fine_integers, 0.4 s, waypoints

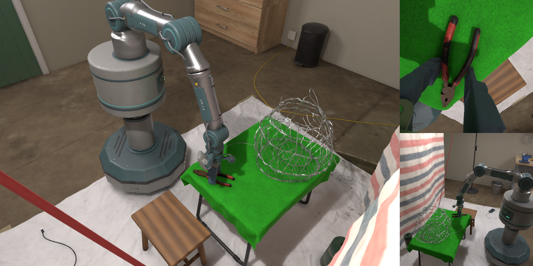R 436 -446 434, -3 -8 -100, -28 -95 9, 50. Camera 431 -1205 1394, -5 74 -67, 100 6 0
43576,-44629,43381,30217,-4409,-210,5047

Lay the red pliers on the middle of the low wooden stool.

43567,-44598,47043,30230,-4406,-193,4070
